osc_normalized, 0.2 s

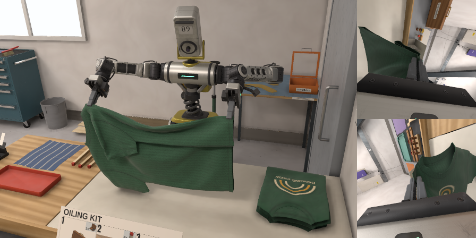R 638 -282 1249, 80 0 -61, -61 0 -80, 5. L 635 322 1248, 80 -1 -60, 60 -1 80, 4. Base. Camera 1728 499 1729, -86 -30 -40, -31 95 -4

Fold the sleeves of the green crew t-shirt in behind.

[0.150, 0.014, 0.144, 0.002, -0.183, 0.001, 0.87, 0.152, 0.011, 0.143, 0.002, -0.180, 0.000, 1.00, 0.000, 0.000, 0.000]
